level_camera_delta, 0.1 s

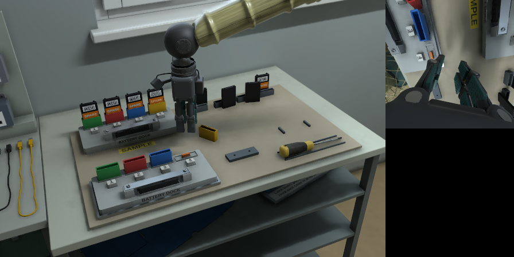R -45 555 908, -1 100 0, 10 0 99, 34. Base. Camera 667, -3 54 84, 100 5 0

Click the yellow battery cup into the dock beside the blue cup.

R534509539500525499500 B500500500
